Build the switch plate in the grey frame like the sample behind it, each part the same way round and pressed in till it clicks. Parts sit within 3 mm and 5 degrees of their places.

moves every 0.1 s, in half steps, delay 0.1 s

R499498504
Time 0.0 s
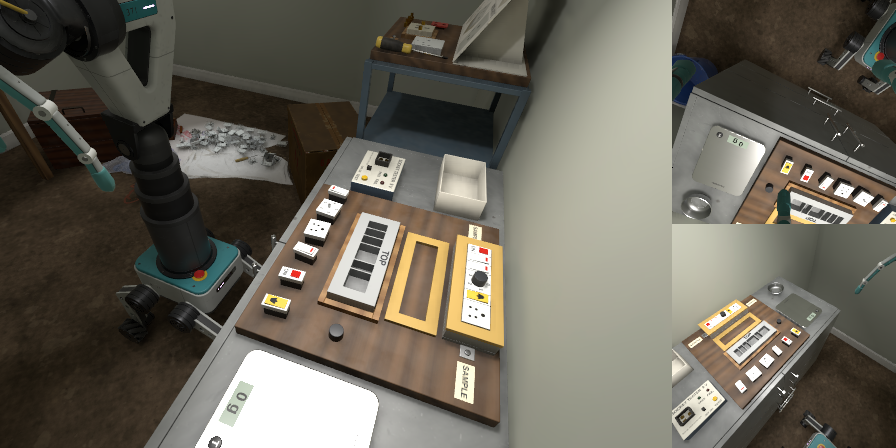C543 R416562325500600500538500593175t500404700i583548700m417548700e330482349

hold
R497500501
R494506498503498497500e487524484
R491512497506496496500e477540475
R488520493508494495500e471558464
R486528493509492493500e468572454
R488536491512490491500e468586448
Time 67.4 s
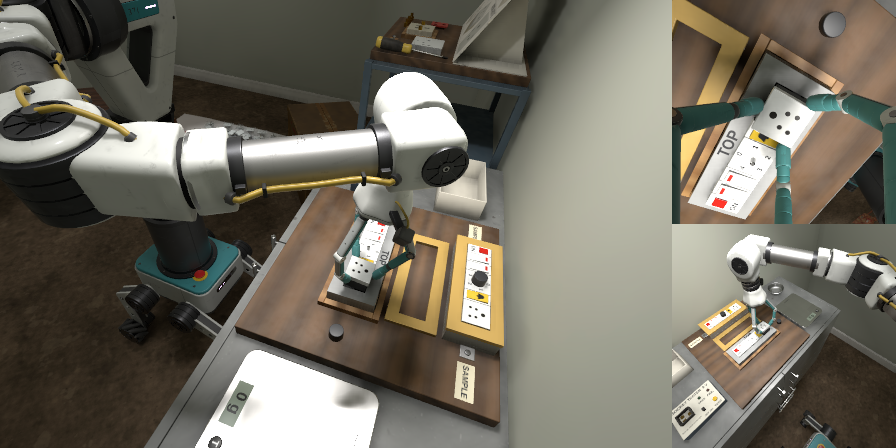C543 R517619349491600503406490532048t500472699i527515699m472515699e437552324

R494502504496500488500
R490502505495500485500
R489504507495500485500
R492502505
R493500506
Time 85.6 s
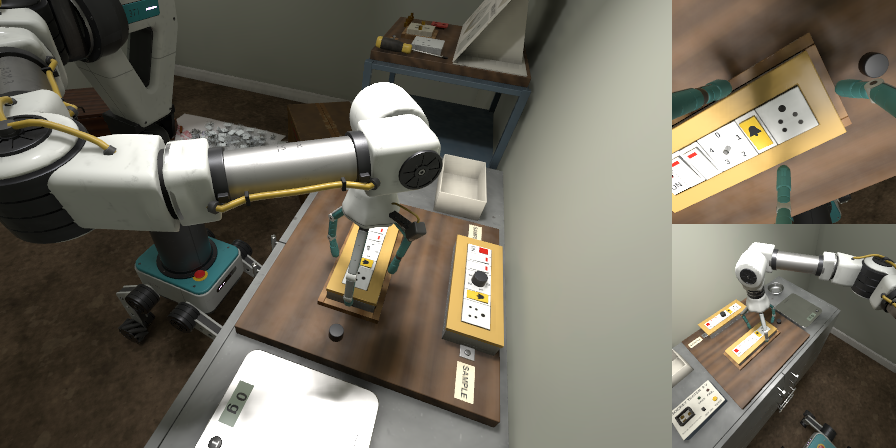C543 R517622350499600500402499479109t500439699i552530700m447530700e433554321

R509472522498476499500t500513500i490494500m510494500
R517484534498470499500t500512500i490494500m510494500
R522492544500464500500t500503500i496498500m504498500
R524496549500460500500t500508500i490495499m510495499
R524500549500458500500t500501500i499500500m501500500
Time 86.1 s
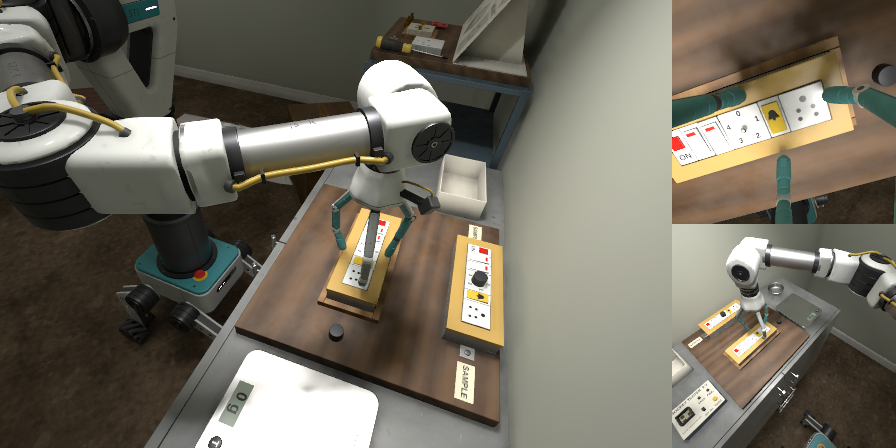C543 R520618355500600500408500460083t500453699i541524700m458524700e436551323

R523502547501460498500t500505499i494497499m506497499
R520504544501464498500t500498500i503501500m498501500
R515504533501470498500
R512506526500478500500
R507508515
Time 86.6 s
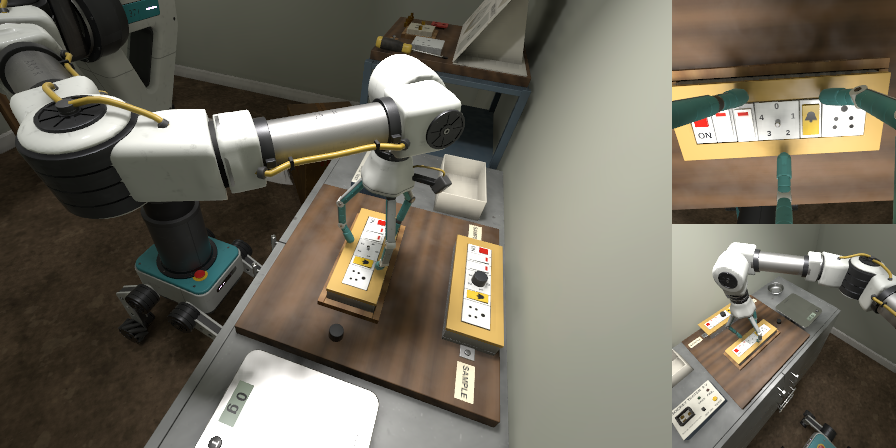C543 R524619364500600500422500438077t500455699i539522699m461523699e442552328

R501512509500494500500
R499518504
R497522503
R499524504
R499526504
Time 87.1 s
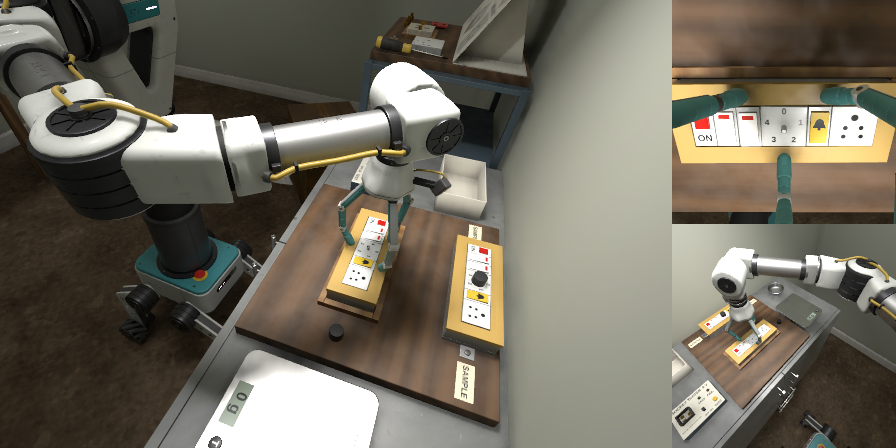C543 R525622365500600500424500434078t500455699i539523699m461523699e443553329

R499530502
R499534502i500500501m499499501
Rt500498501m499499502
Ri500499502
hold
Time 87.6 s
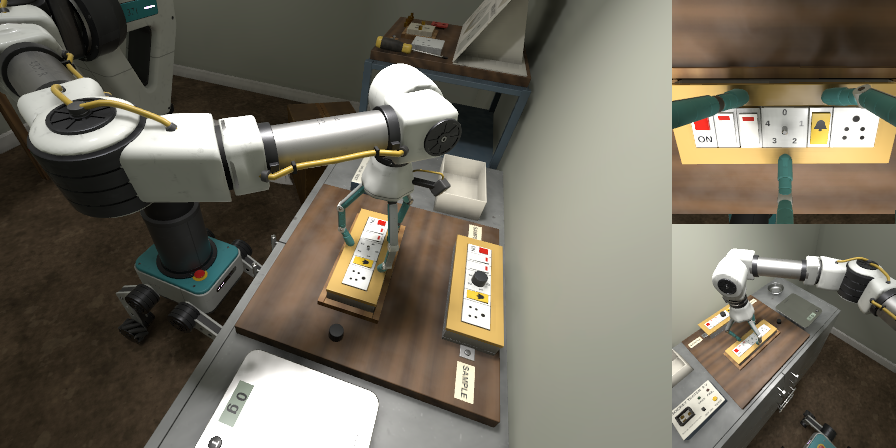C543 R525623365501600500424501435078t500456699i540524698m461524698e444554329

Rt500497501m499498503
hold
hold
R497514501t500493500i502500502m496499502
R496494499t500501500i498498501m501497501
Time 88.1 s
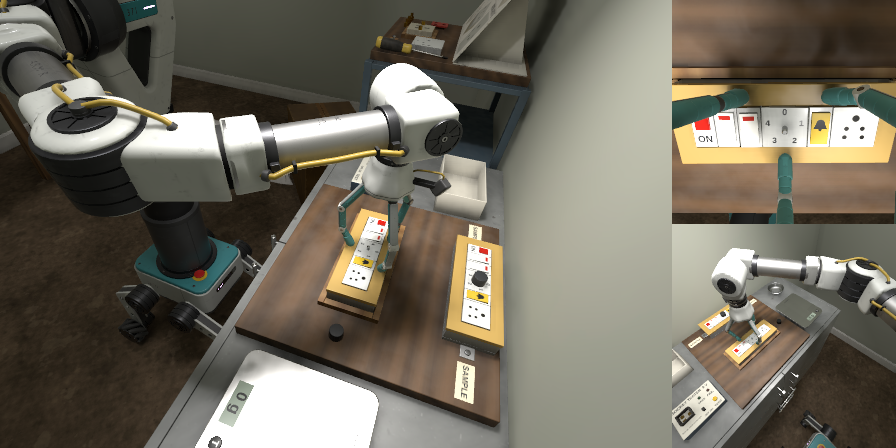C543 R525622365500600500424500435078t500456699i540523699m461524699e444554330

R487474478t500509500i493496501m506495501
R475458452t500512500i490494500m510494500
R459456421t500512500i489494500m511494500e443476453
R446470397t500511500i489494500m511494500
R442490381t500505499i494497499m506497499
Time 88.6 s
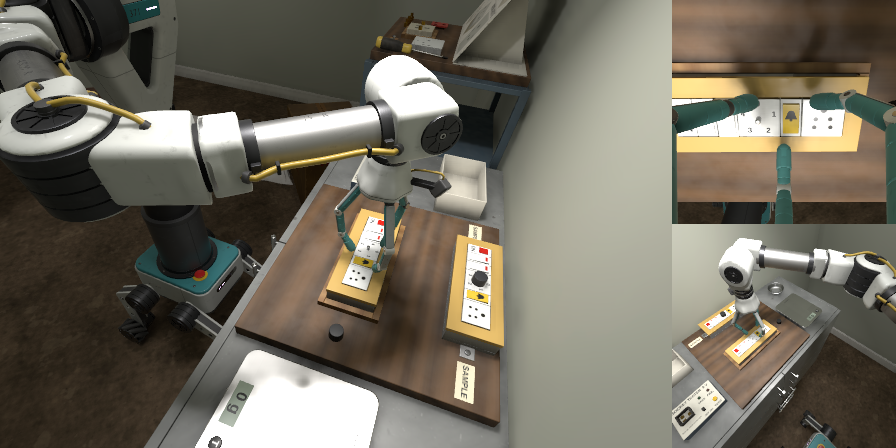C543 R521617356500600500424500434052t500468700i528516700m472516700e439551326

R440502378t500501500i499499500m501499500
R444508386t500502500i498499500m502499500
R450510399t500507499i493496498m508496498
R461516420t500501500i499499500m501499500
R472520443t500499501
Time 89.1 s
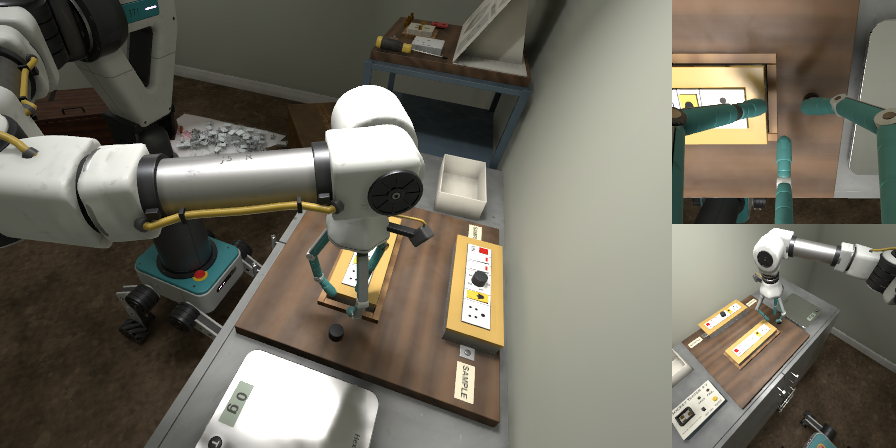C543 R510618332500600501424501434033t500476699i520512698m481511698e424550315

R482526468
R492530486
R497530497
R499524502498500499500
R499516504
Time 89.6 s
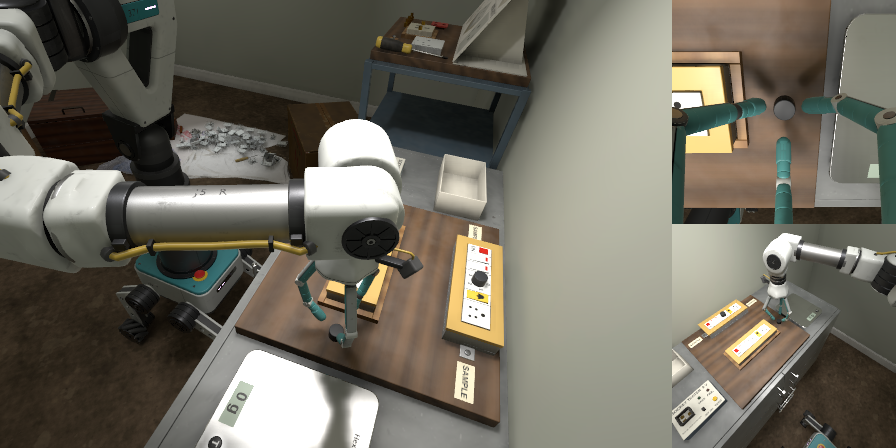C543 R508624326500600500424500435040t500474700i523513699m477513700e419553313

hold
hold
hold
hold
R499506502
R499516502
